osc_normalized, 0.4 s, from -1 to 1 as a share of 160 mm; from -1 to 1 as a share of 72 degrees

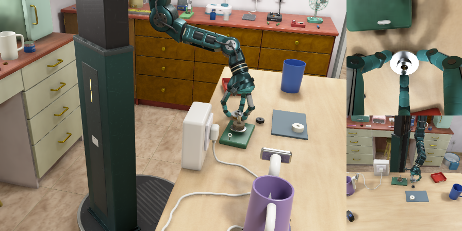R 250 -325 20, 1 -1 -100, 6 100 -1, 49, tips 0 -32 152, 29 16 152, -28 16 152. Base. Camera -716 -1134 638, 56 69 -46, 78 -62 2

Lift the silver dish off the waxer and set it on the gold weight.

[0.000, 0.000, 0.000, 0.000, 0.000, 0.000, 0.23, 0.000, -0.036, 0.001, 0.028, 0.018, -0.001, -0.034, 0.021, 0.001, 0.000, 0.000, 0.000]
